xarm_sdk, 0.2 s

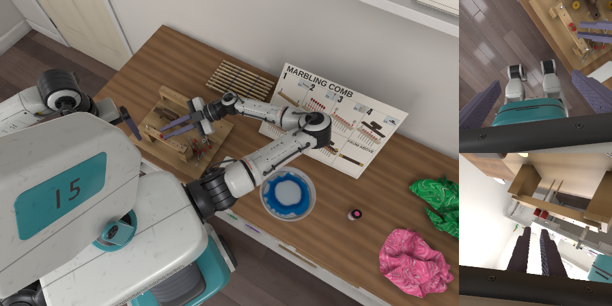R 373 -202 133, 24 91 -33, -93 12 -35, 18. L 300 -53 313, 0 0 -100, 0 -100 0, 128. Base. Camera -125 -171 993, 34 -20 -92, -51 -86 0
right.set_servo_cartesian([373.2, -201.7, 132.8, -133.4, 61.5, -54.4])
right.set_gripper_position(116)
left.set_servo_cartesian([300.5, -53.4, 313.4, -180.0, 0.0, 0.0])
left.set_gripper_position(850)
base.move(0.0, 0.0, 0.0)

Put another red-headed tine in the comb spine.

right.set_servo_cartesian([372.7, -211.7, 123.4, -137.3, 42.2, -50.9])
right.set_gripper_position(90)
left.set_servo_cartesian([300.6, -53.4, 313.2, -180.0, 0.0, 0.0])
base.move(0.0, 0.1, 0.0)
